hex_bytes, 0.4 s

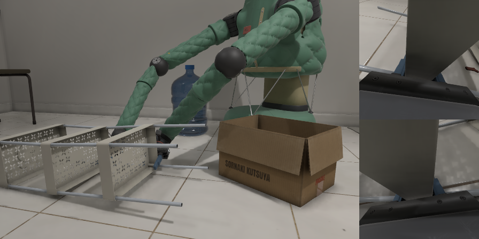R -365 441 1159, -23 46 -86, -96 3 28, 49. L -132 406 1064, -25 38 -89, -95 9 31, 48. Camera 461, 0 19 98, 100 1 0

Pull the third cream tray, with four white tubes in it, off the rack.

80980D8147BE81C81FAB77E179B7FD80F7FC88CA4D
